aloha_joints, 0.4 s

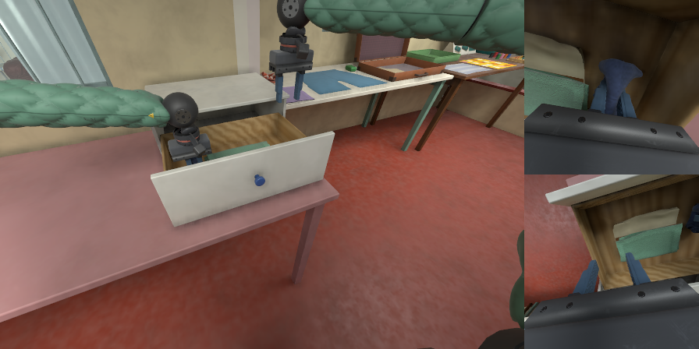R joints 117 44 -103 104 110 -91 44, 743 -181 271, 0 0 -100, -25 97 0, 50. L joints 107 42 -110 117 -83 77 -93, 674 121 67, 0 0 -100, -25 97 0, 18. Torso joints 507. Base. Camera 146 -13 494, 75 -11 -66, -15 -99 0
[1.866, 0.726, -1.913, 2.045, -1.443, 1.343, -1.619, 0.16, 2.046, 0.762, -1.791, 1.823, 1.919, -1.594, 0.773, 0.45, 0.507, 0.000, 0.000, 0.000]

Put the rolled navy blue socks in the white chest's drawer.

[1.837, 0.723, -1.925, 2.046, -1.480, 1.322, -1.603, 0.48, 2.045, 0.762, -1.791, 1.823, 1.919, -1.594, 0.773, 0.45, 0.507, 0.000, 0.000, 0.000]
